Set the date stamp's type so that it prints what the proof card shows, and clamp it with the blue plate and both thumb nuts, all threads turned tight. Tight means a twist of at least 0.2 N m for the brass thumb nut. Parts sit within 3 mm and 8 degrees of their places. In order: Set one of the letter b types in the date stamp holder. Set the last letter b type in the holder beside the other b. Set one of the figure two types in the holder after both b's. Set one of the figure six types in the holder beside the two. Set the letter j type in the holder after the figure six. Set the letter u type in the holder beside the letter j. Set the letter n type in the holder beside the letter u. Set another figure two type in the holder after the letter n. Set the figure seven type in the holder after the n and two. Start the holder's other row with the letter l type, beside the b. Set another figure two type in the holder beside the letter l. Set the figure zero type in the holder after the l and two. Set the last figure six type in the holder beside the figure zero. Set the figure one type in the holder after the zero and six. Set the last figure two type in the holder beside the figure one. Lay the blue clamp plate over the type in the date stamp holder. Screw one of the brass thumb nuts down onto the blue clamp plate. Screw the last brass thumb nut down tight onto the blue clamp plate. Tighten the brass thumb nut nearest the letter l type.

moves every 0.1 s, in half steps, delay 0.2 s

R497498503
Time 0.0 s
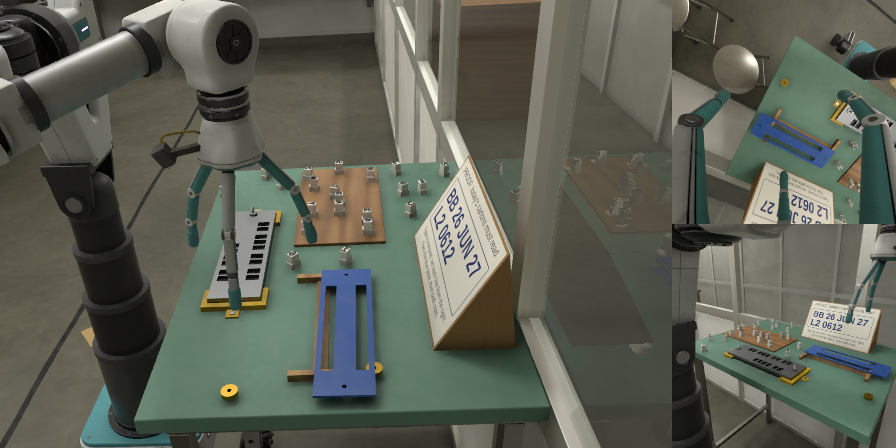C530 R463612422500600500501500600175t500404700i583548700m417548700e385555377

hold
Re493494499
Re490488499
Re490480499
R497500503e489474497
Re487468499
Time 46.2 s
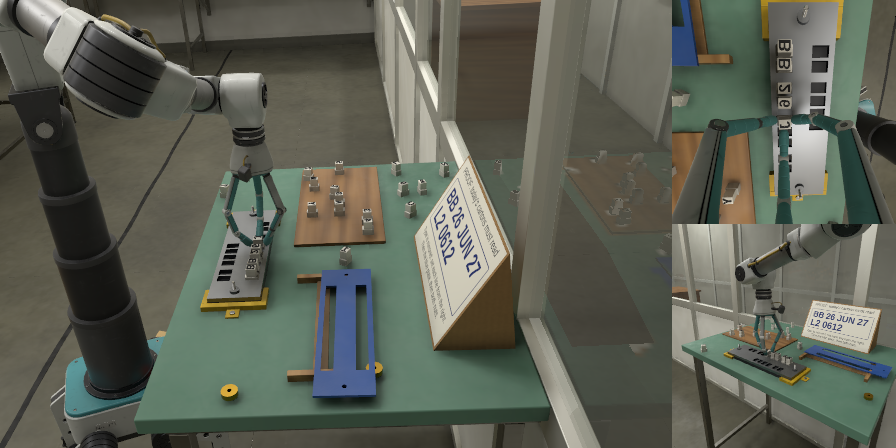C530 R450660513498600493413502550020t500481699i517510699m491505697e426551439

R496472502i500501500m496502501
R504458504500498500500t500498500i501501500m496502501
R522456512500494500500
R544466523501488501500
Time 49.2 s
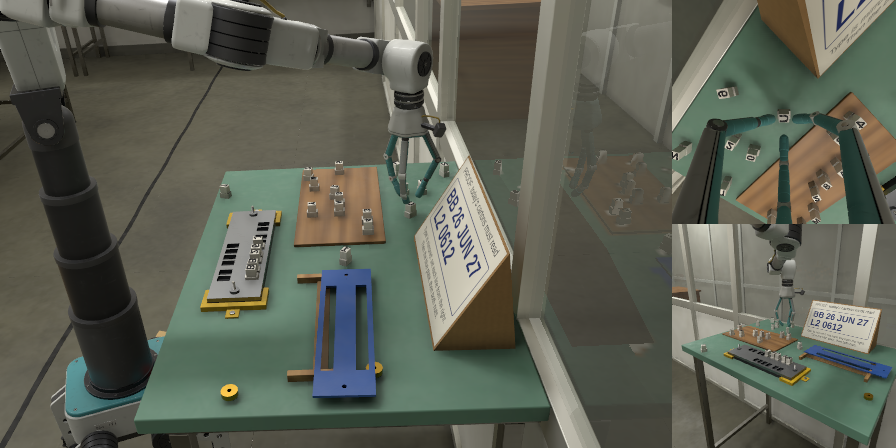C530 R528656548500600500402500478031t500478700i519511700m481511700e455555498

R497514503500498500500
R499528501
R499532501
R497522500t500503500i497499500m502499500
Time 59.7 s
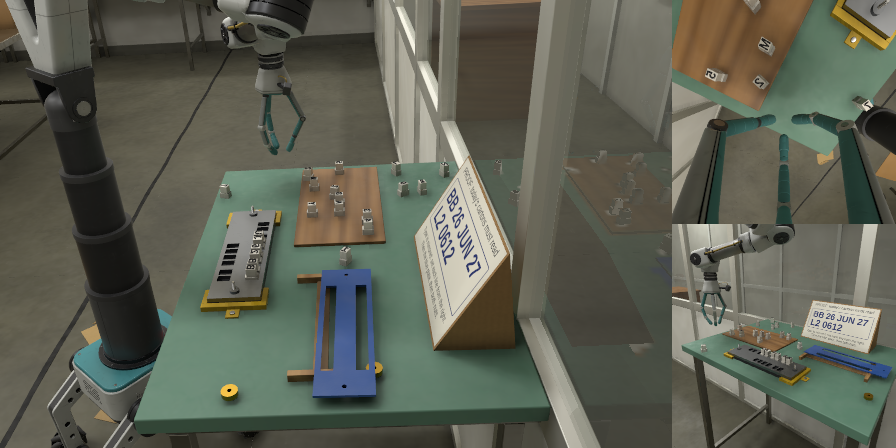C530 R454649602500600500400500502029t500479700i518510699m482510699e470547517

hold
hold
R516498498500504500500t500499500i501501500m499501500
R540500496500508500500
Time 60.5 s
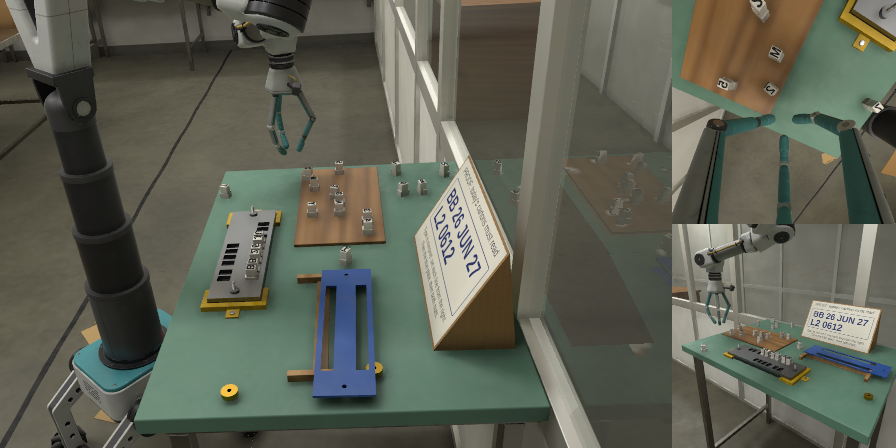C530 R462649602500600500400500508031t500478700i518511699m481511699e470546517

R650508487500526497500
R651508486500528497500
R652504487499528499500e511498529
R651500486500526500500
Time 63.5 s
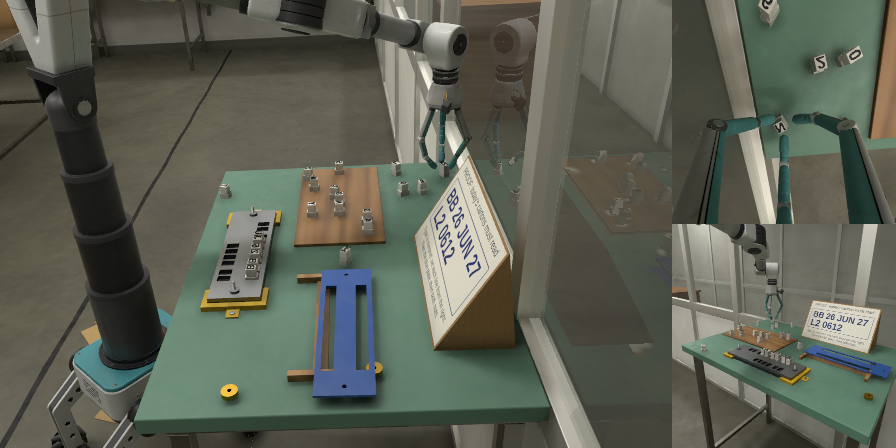C530 R553661595500600500419500558031t500478700i518511699m481511699e475555554

R493498499t500505500i496498500m504497500
Rt500504500i496498500m504497500
Rt500503499i497498499m503498499
Rt500508497i491494497m510494496
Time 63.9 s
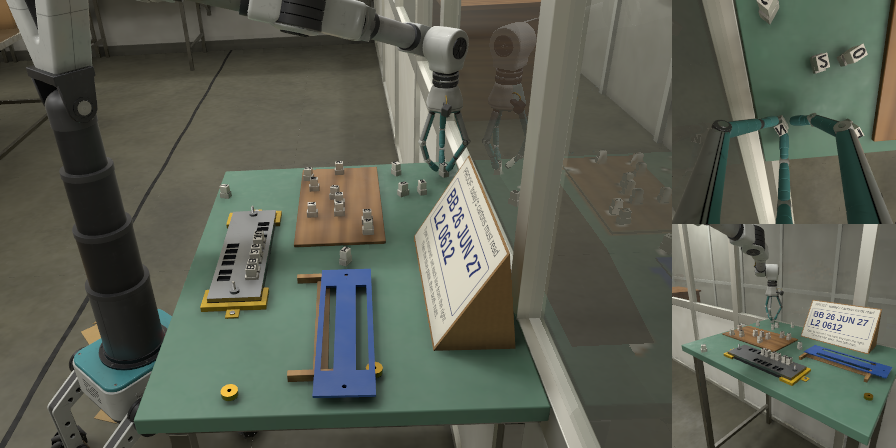C530 R553662595500600500419500558020t500484700i514508699m485509700e474556556

Rt500514495i485491494m517489493
R493494499t500514495i486492494m517487493
R493484499i490494495
R490466496500502500500t500508497i496498498m509489495
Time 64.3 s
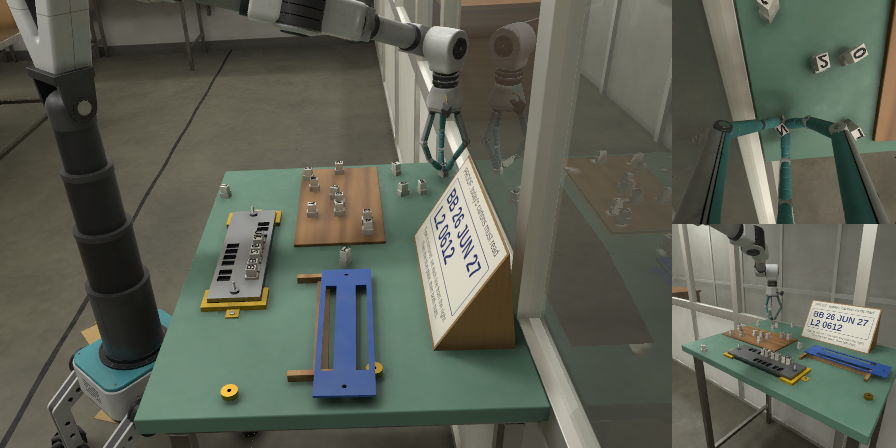C530 R553662595500600500419500558012t500487699i507504697m488510699e474556556

R480434484500510500500
R461408466500522500500
R432422438500538500500m509489496e499444361
R406454419500552500500t500510497i494498498m511487495e483452349
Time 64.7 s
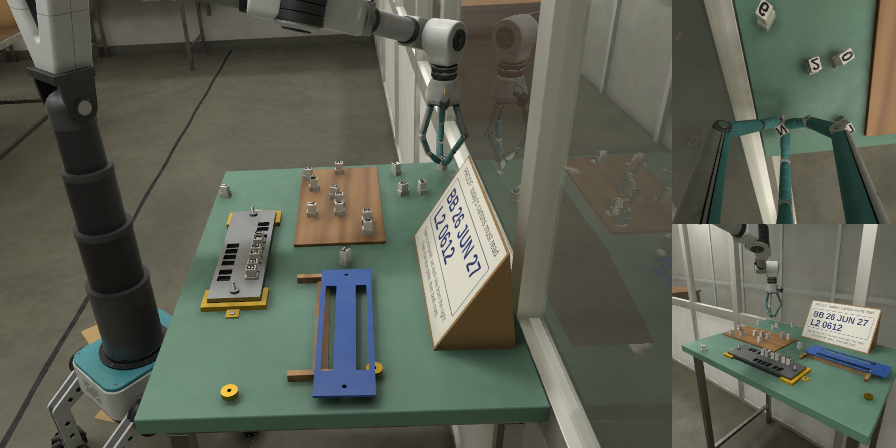C530 R551655594500600500421500561012t500486699i507504697m488509699e475553551

R383486403499566501500t500512496i492497497m513486494
R370496396499572501500t500513496i490495496m515485493
R361498394499576501500
R358496394500578500500t500513495
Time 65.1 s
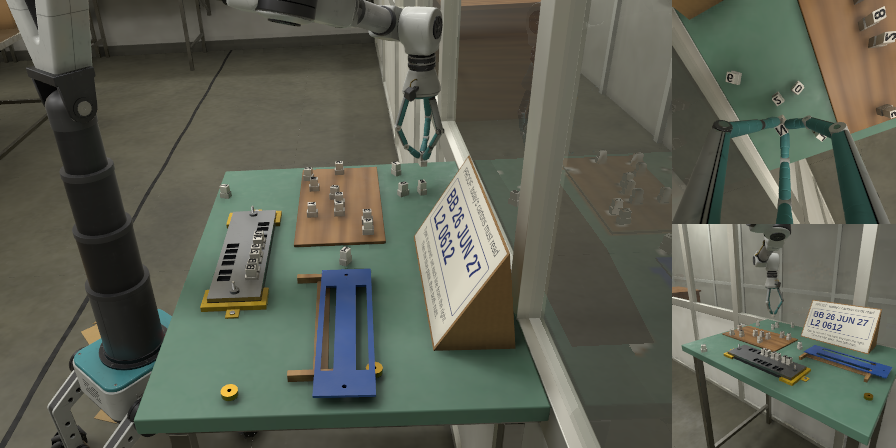C530 R538648582501600499440501580011t500486699i506504697m488509699e473544523

R357496398500578500500i491496496
R356498399499578501500m514484492
R354498404500578503500
R353498405500580500500e417452408
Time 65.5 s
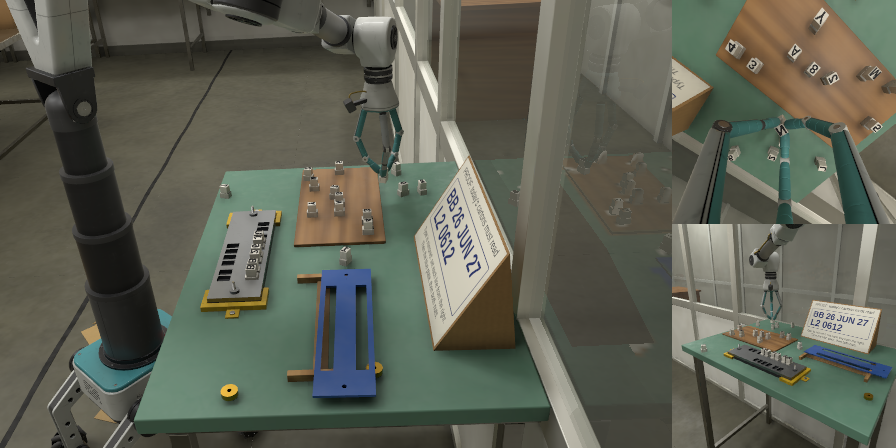C530 R511648560502600498489502599011t500487698i505504696m487509699e461537497

R350498408500578500500e410450412
R349498412500578500500e409452425
R346498415500578500500e406450433
R349498418500578500500e402448438
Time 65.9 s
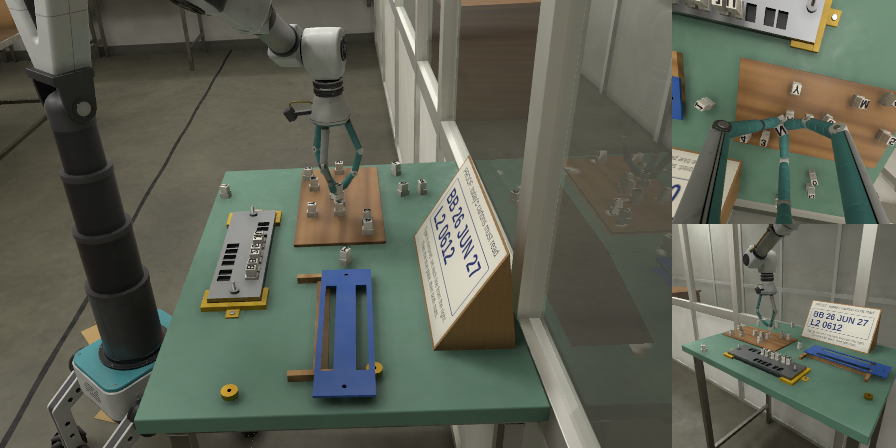C530 R486648543501600498536502593011t500487698i505504696m487508699e446528479

R359498428499572499500t500511497i496497498m512486494e408458449
R377500438499562499500t500509498i499499500m509488496e421460461
R410506459499544501500m511487495e463456487
R443508473499528501500e512440519
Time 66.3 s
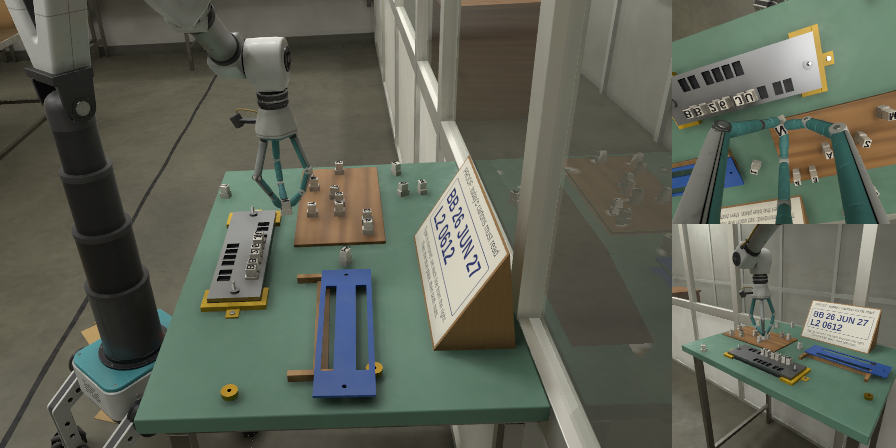C530 R460648529501600497574501567011t500486698i505504696m486508699e429519468

R466516484499518501500i498499499e548434540
R479526494e552466538
R490534499501504501500
R496526502
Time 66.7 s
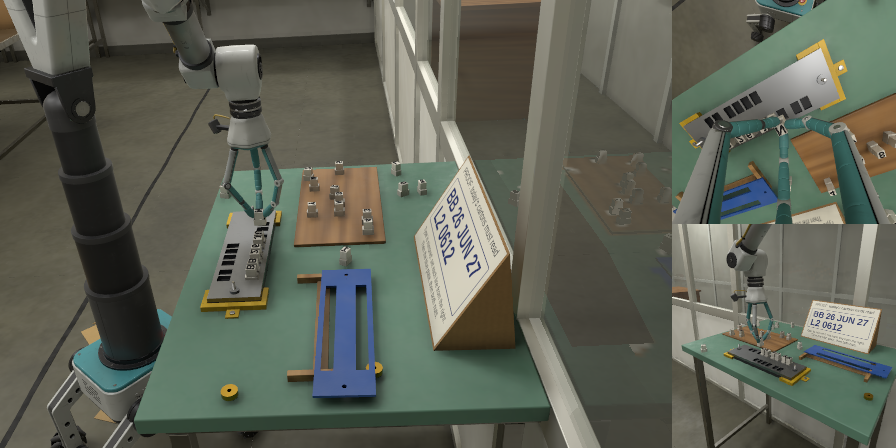C530 R450649524500600496584502554012t500486699i506504697m486508699e427509469

R497512500t500511496i497498498m512487494
hold
Rm513486494
Ri497498499
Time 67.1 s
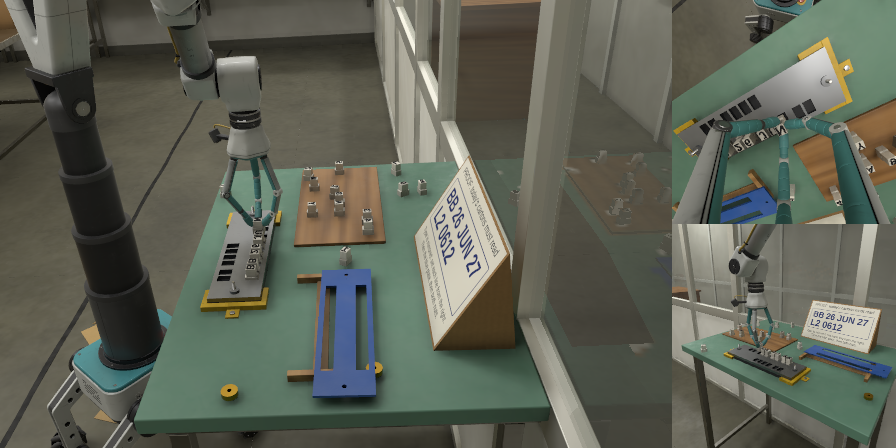C530 R449654523500600497585502552012t500486699i506504697m486508699e432510472

hold
hold
R500500503
R502500504
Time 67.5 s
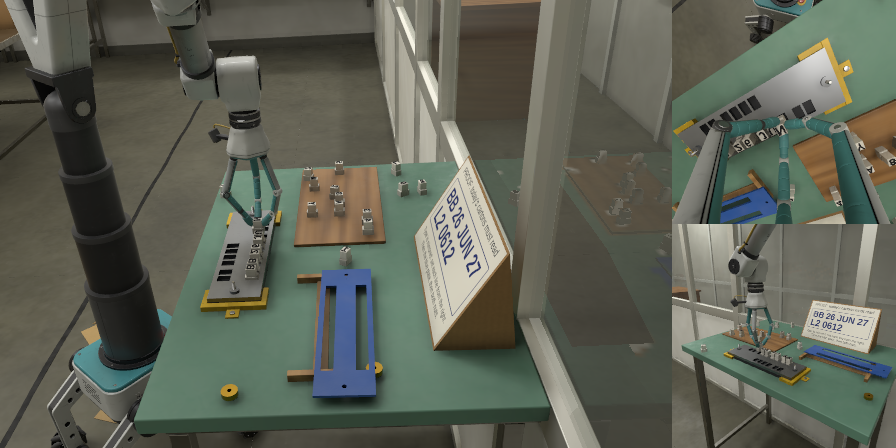C530 R449654523500600497585502552012t500486699i506504696m486508699e432510472

hold
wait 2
R499500501499500499500t499511496i498498499m514486493
R499504501497498497500
R499508504496494499500
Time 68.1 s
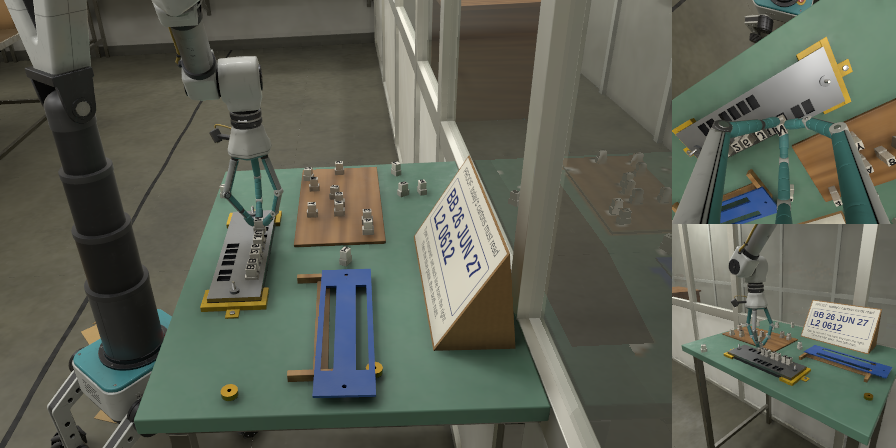C530 R449654524500600497585502552012t500486699i506504696m486508699e432510472

R497510506496494499500
R499510504496496499500
R499512501
R497512500
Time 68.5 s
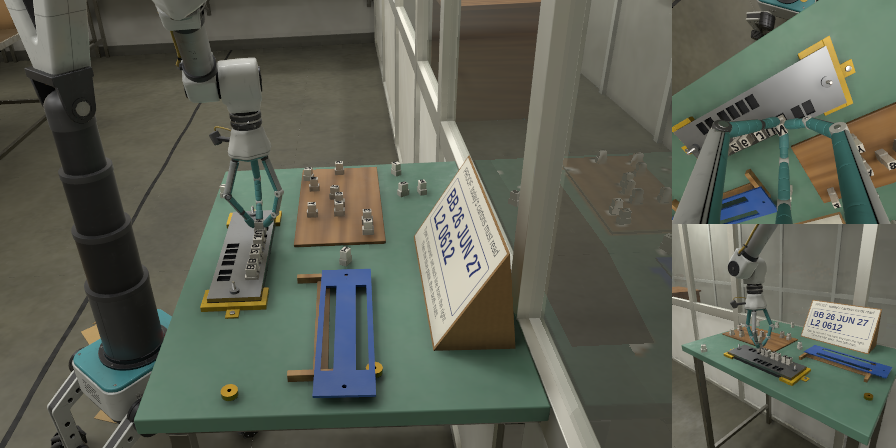C530 R450656524501600495584502554012t500486698i506504696m487508699e434512472

R497512500t499512496i499499499m514485493
R497512500
Rt499511497i499498500
R499504501
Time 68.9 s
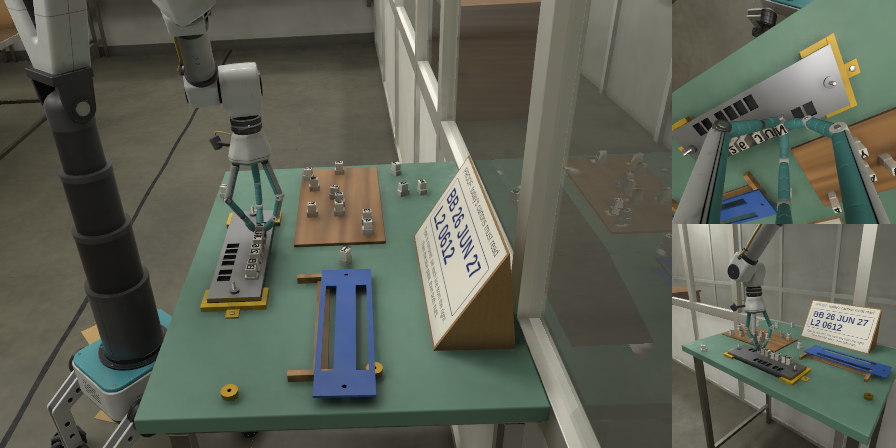C530 R450658524501600493584503555012t500486698i506504696m487508699e436514473

hold
Rt499513496i497498499m515485493
Rt499514495i496498498m516484492
Rt499511496m514486493
Rt500505499i499499500m506494498
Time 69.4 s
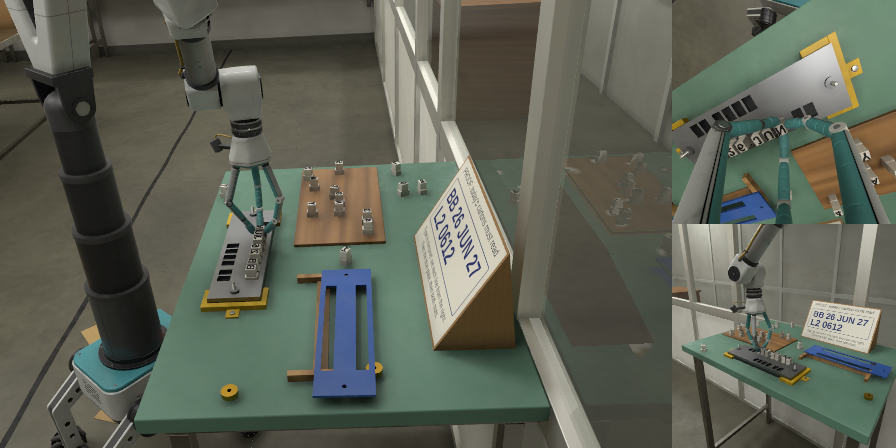C530 R450659524501600494584503555011t500486699i506503696m487508698e437515474

Rt500499500i501500500m499500500
Rt500499500i502501500m499501500
Rt500498500i502501500m499501500
Rt500498500i503501500m498501500
Rt500497500i503502501m497501500
hold
Ri505503501m499500500
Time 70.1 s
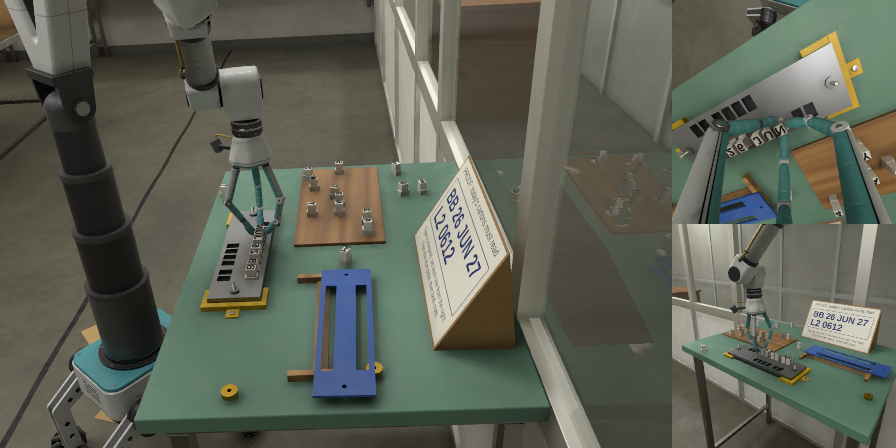C530 R450660524501600494584503555017t500483699i508504697m485509699e437515474

Rt500499500i506504501
R496496502i506504501
R496482502t500499500i504502501
R499464501i502501501
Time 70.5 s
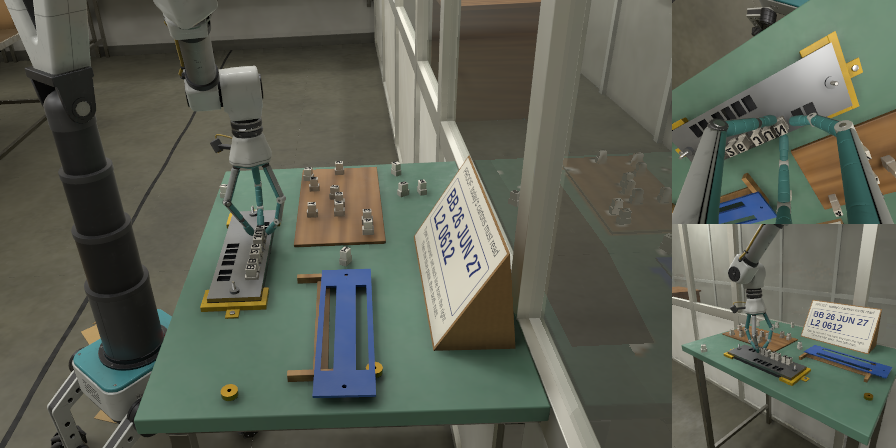C530 R450660524501600494584503555025t500480699i515508698m482510699e437515474

R521446501506500500500m500501501
R548438499513500501500
R550452500513500501500
R530472501
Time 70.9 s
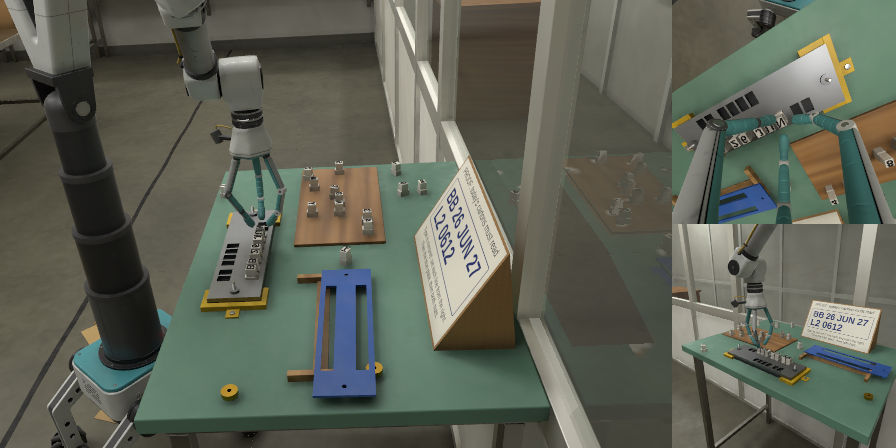C530 R452653524501600495584502555028t500480699i518510699m482510699e434511473

hold
hold
R499498501500500500500
hold
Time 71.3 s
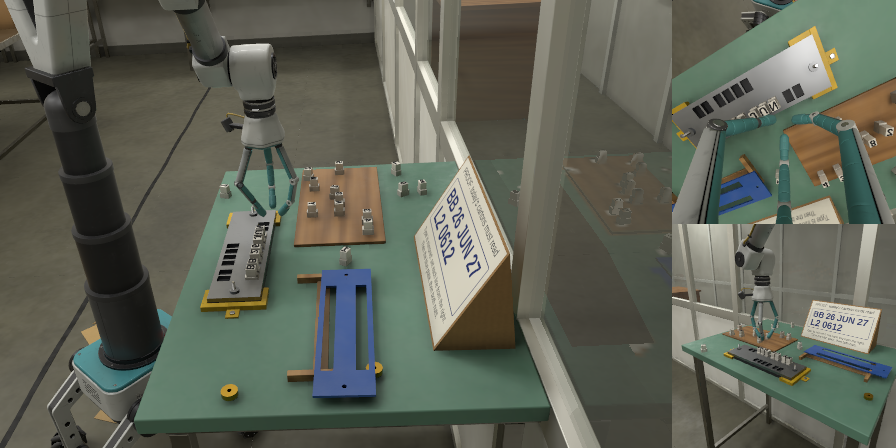C530 R457649524501600500584500555028t500480699i518510699m482511700e430505472

hold
hold
B499501494
B496502480
B492503465
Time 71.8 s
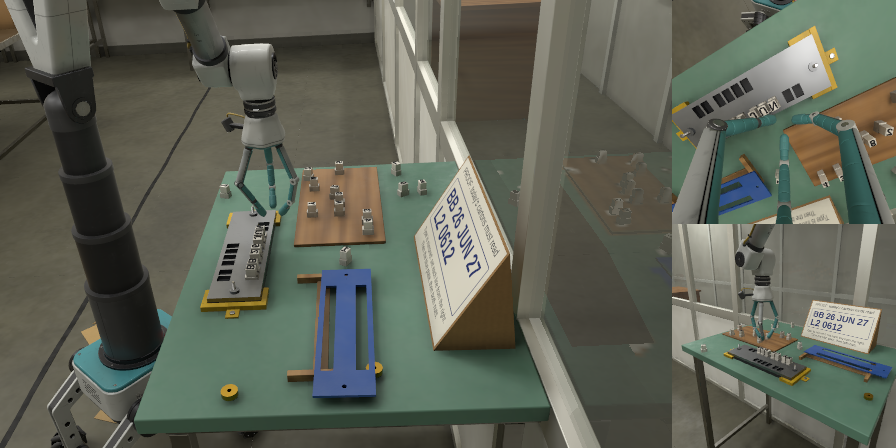C530 R457649524500600500584500555028t500480699i518510699m482511700e430505472

B489504451
B487505440
B485506434
B484506431
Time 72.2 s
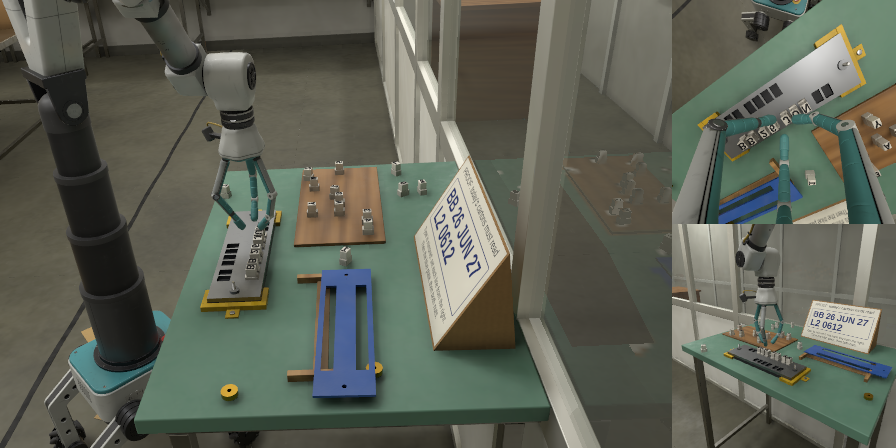C530 R446649508500600500590500544028t500480699i518510699m482511700e416505462

B485506432
B486506438
B488505448
B491503461
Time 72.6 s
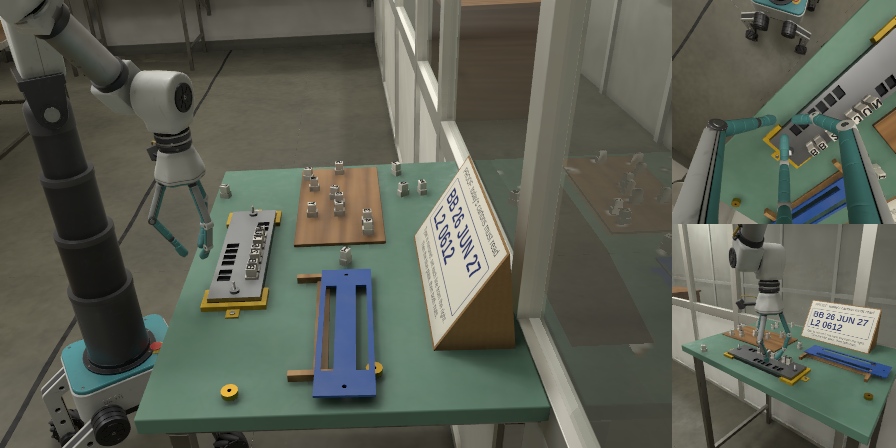C530 R422649485501600500597499525028t500480699i518510699m482511700e384505446

B495502476
hold
hold
hold
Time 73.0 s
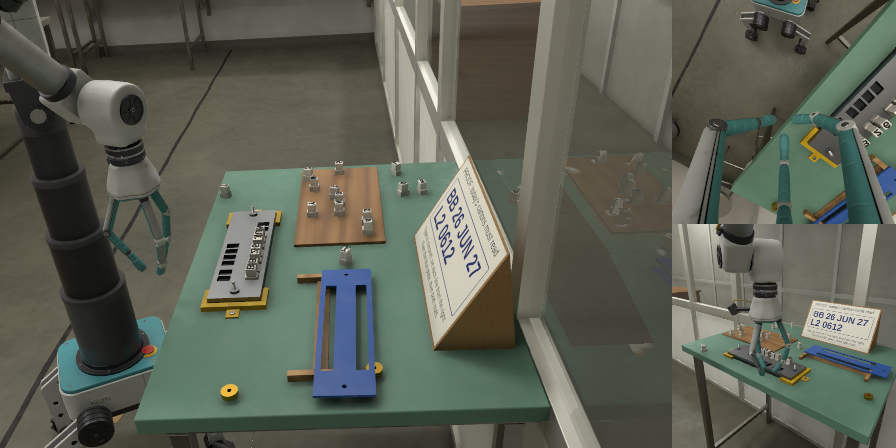C530 R409648476501600500599499515028t500480699i518510699m482511700e364505440

hold
hold
hold
R508498521t500498501i501501501m499500500
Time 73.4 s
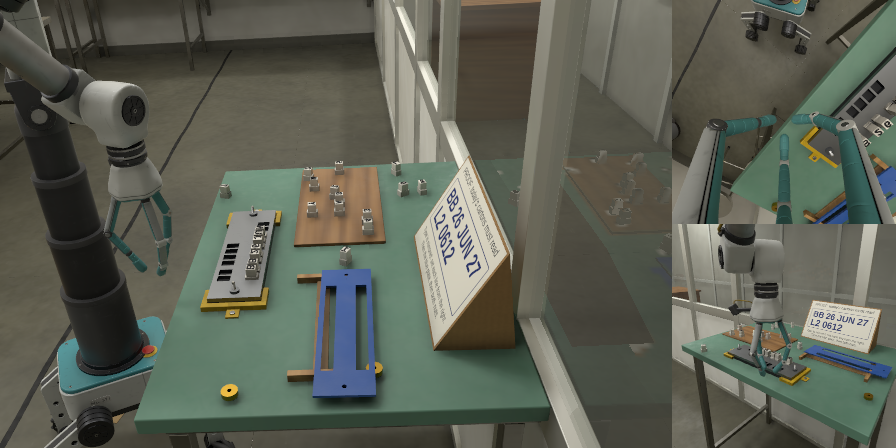C530 R410649476500600500599500515028t500480699i518510699m482511700e363505440

R520500543
R537502574500498500500i501501500
R552504602500496500500
R563504626500496500500
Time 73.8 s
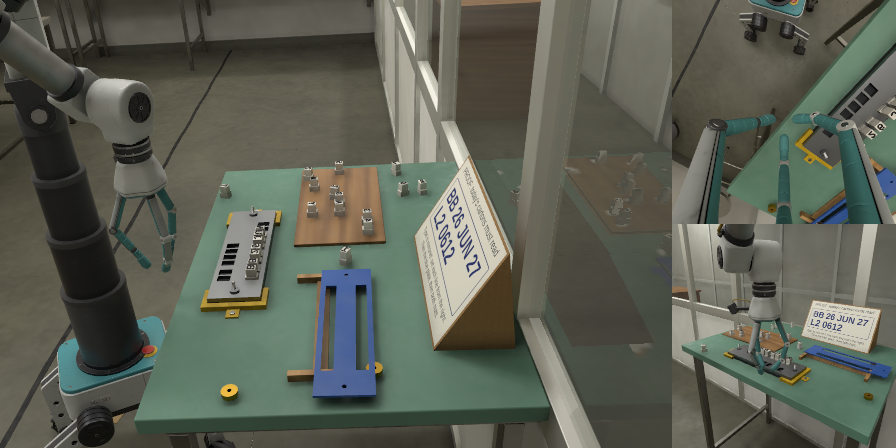C530 R411649479500600500599500515030t500478700i519511700m482511700e365506440

R569506640500496500500
R573506647500496500500
R575506648500496500500
R575504648500496500500
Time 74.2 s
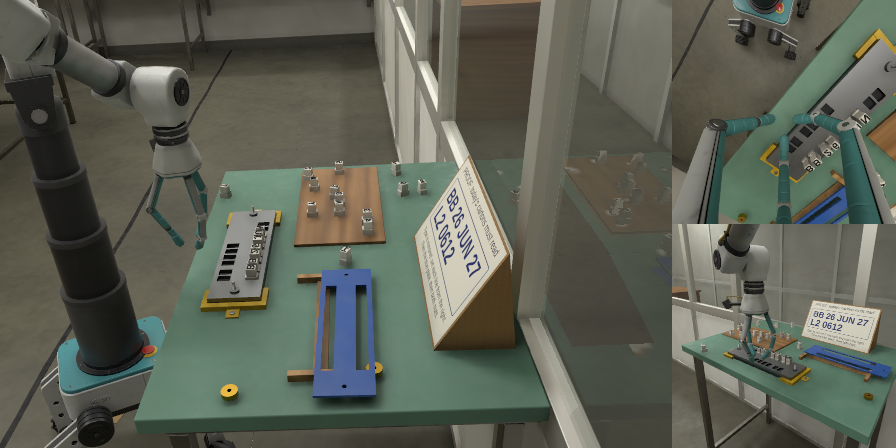C530 R423650502500600500598500518031t500478700i519511699m481511700e380520440

R575504648500496500500
R573504647500496500500e610592579
R573504647499496499500
R573500647499496499500
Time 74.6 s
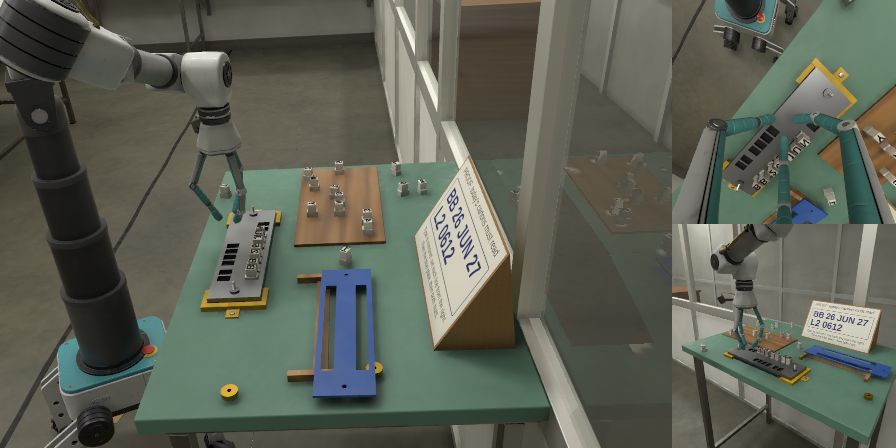C530 R437651528499600500598501520031t500478700i519511699m481511700e401540449

R571500647500496497500
R572498645501496499500
R572498645501496499500e578544621
R572498645500496500500
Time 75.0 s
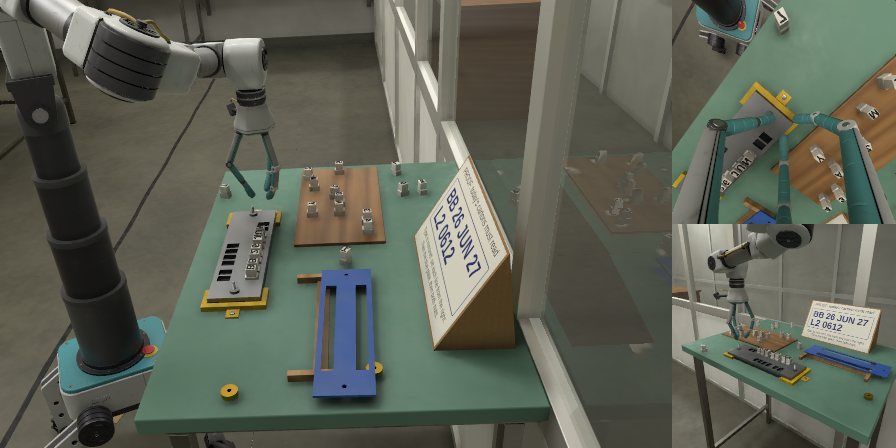C530 R449652550500600499597501522031t500478700i519511699m481511700e420555468

R570496644500496500500
R565498633501496499500
R556500616
R541506585500498497500
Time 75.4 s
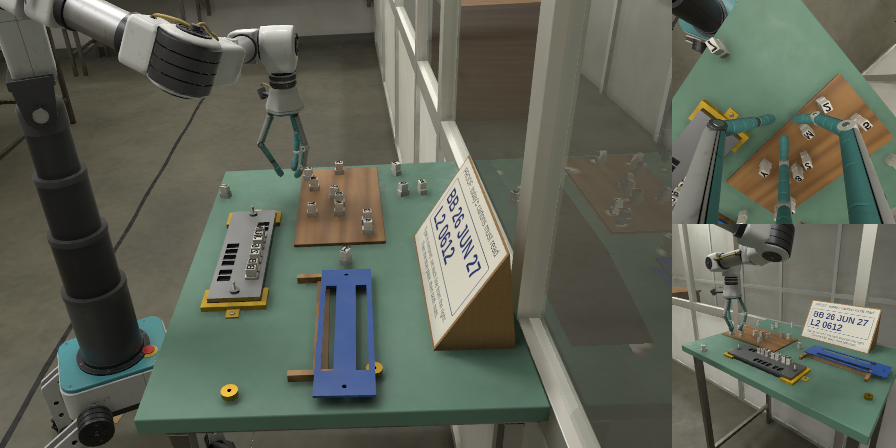C530 R463652579499600500597501525031t500478700i519511699m481511700e434563492

R528510557500498497500
R514510529
R505506513
hold
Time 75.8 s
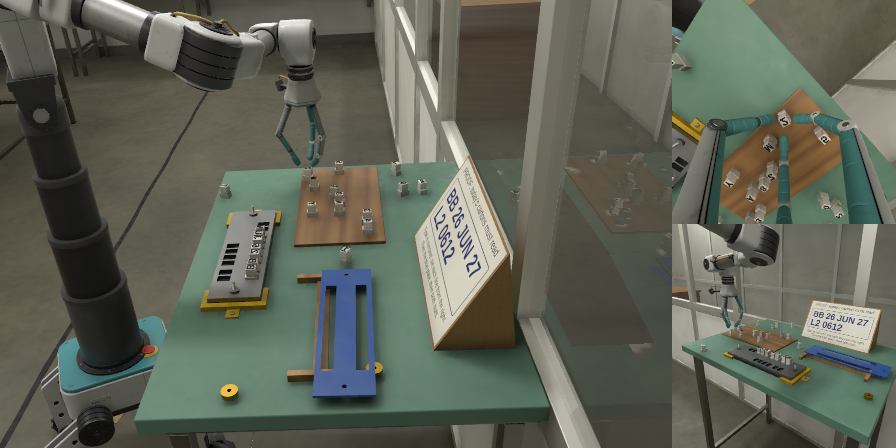C530 R471654593499600499597501526031t500478700i519511699m481511700e439566509

hold
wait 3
R496496499
hold
hold
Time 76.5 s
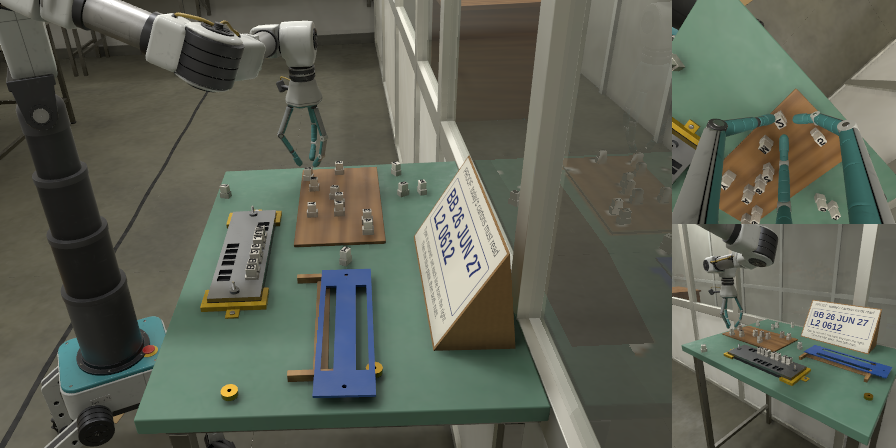C530 R472655595500600500596500527031t500478700i519511699m481511700e439567511

hold
R496512502500502500500
R497526503
R496530502500502500500e497508506
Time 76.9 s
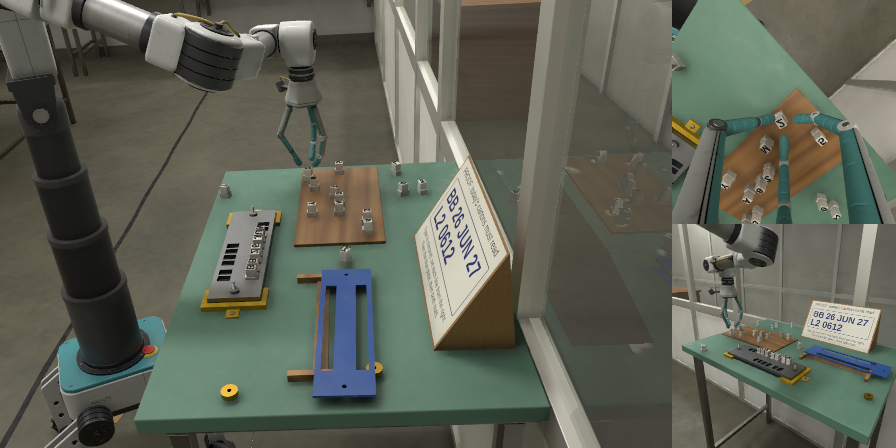C530 R471655595500600500596500527031t500478700i519511699m481511700e439567510

R497522503t500504500i498498500m503498500
R497512503t500506500i496497500m505497500
Rt500506500m505497500
R497500500t500505500i496498500m504497500
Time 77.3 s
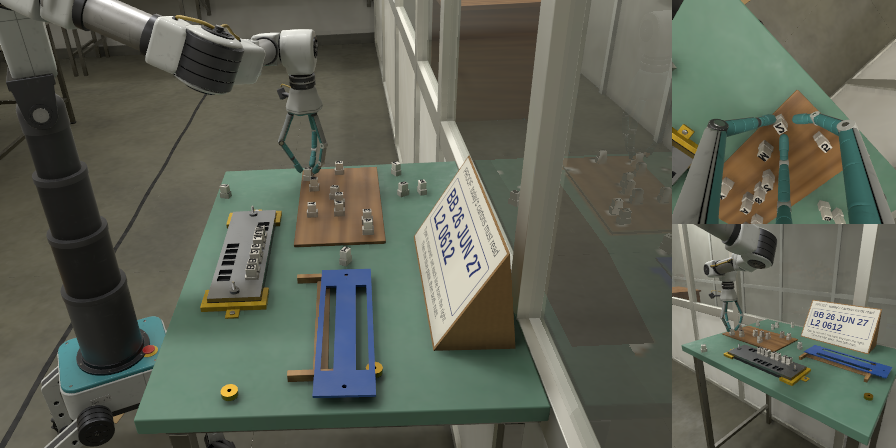C530 R471659595500600500597500525030t500479700i519511699m482511700e438568511

Rt500502499i499499500m502498499
Rt500507497i492496497m509494496
Rt500513495i486492494m516490493
Rt500515495i484491493m519488492
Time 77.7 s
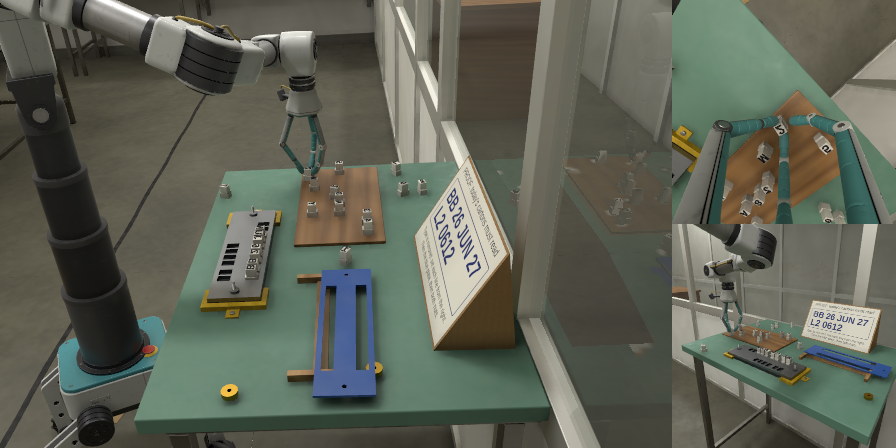C530 R471660595500600500597500525019t500484700i514508699m486508700e438568511

Rt500514495m516486492
R497486500i491495496m515484492
R497472500t500509497i496499499m508487495
R499452501
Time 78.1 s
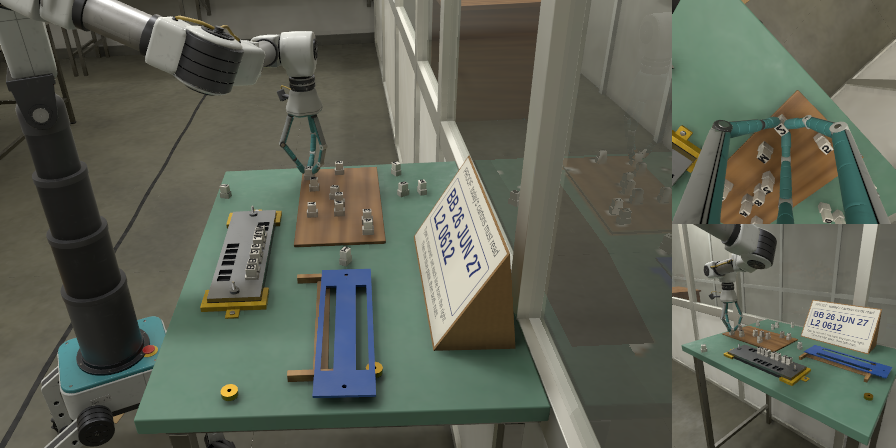C530 R471660595500600500597500525011t500486699i506503696m490510699e438568511

R496440499m508486495
R491444486500498500500
R485458464
R474476434499494501500
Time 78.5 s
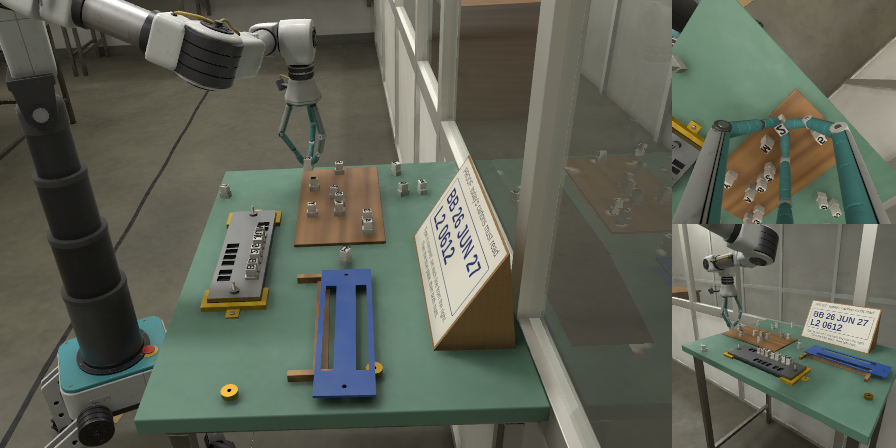C530 R471652595500600500597500526011t500486699i506504696m488509699e439566510

R465488406497490500500t500510497i496498498m511486495
R456496384497488500500i495498498
R451498371497486500500t500511497m511485494e454468382
R451498366497486500500i495497498m512485494
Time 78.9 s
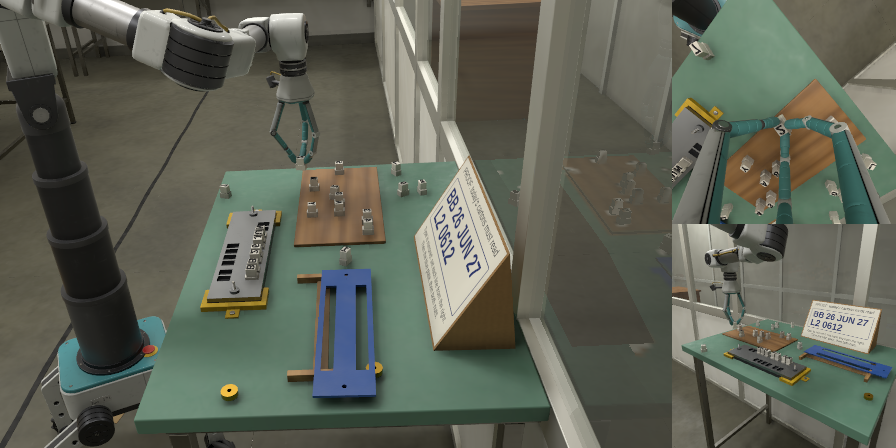C530 R468648585500600500596500529011t500486699i506504696m488509699e437562499

R451496366497486503500
R450496364497486503500t500512496i495497498m513485493
R450498367497486503500m513484493
R453498378496488502500t500513496i494497498
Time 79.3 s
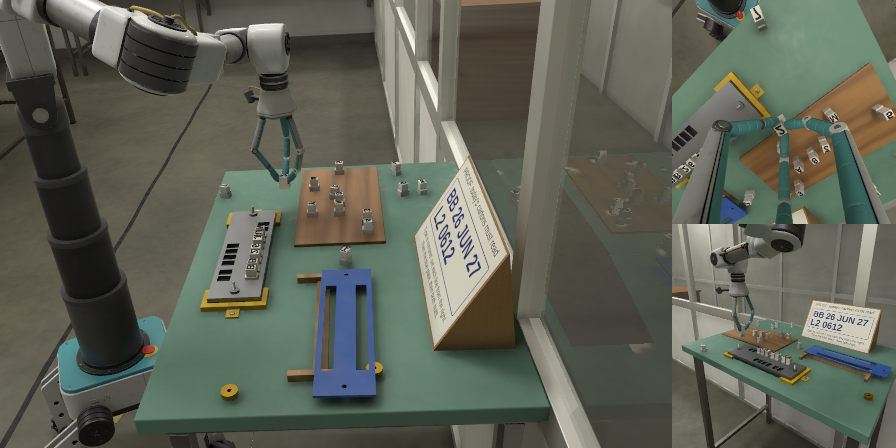C530 R459648558500600498593501538011t500486699i505503696m487508699e428557478

R459502395497490500500m514484493
R470506422497492500500
R479514447499494501500t500514495m515483492
R488524472i494496497
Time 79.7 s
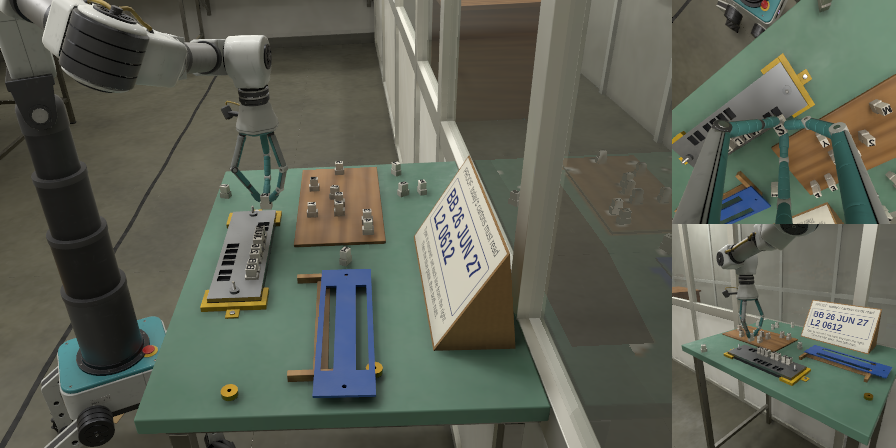C530 R451649537500600497590501544011t500486699i505503696m487507699e415549461

R494534489t500515495
R497526497t500514495
hold
R496502502499500499500
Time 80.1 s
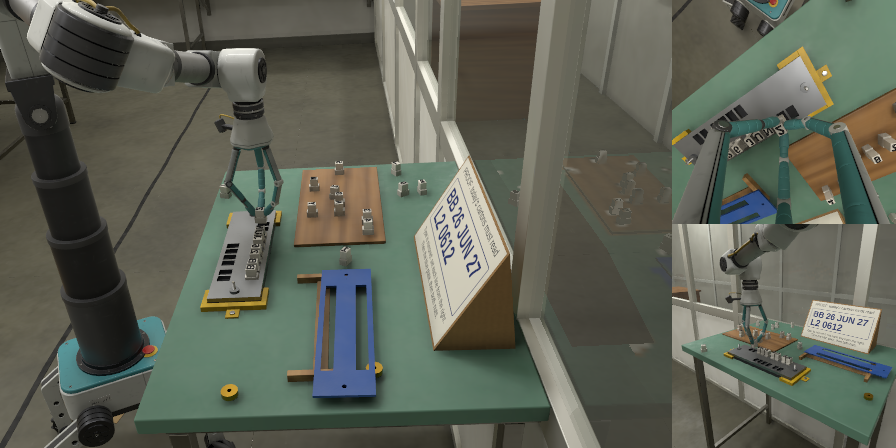C530 R450653531499600497589502546011t500486699i505503696m487507699e411547458

hold
hold
hold
R499500504497496500500
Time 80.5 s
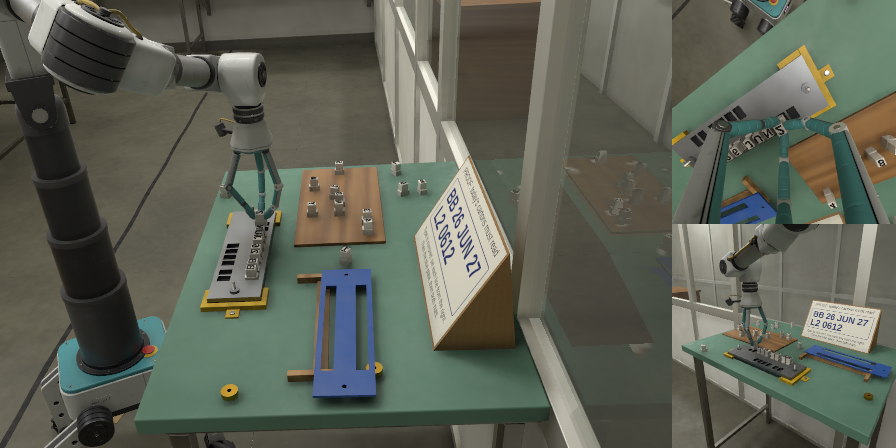C530 R449655531500600496589502546011t500486699i505503696m487507699e411548458

R499506507493492499500
R499508510490490499500
R497510509i495497498m515482492
R497510506496496499500
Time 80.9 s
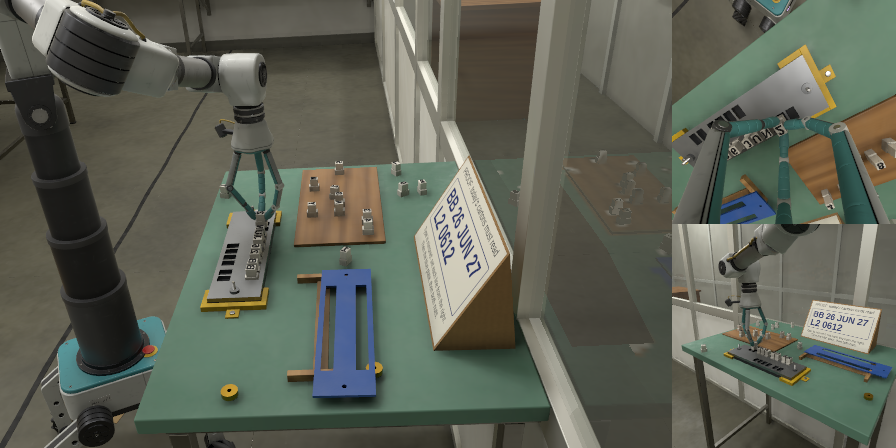C530 R450655531500600494588503548011t500486699i505503696m487507699e412549459

R497512500
R497512500
R497512500
R497508500
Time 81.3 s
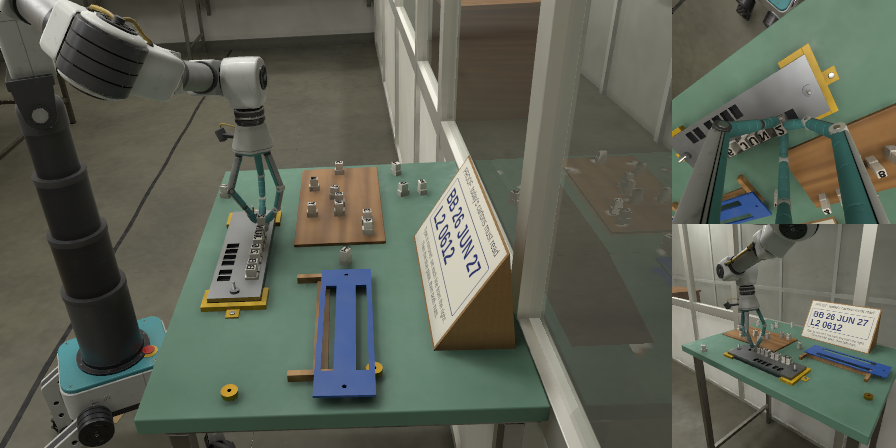C530 R450658532501600491586504551011t500486699i505503696m487507699e414551461

R497504500
Rt499514495i496497498
hold
hold
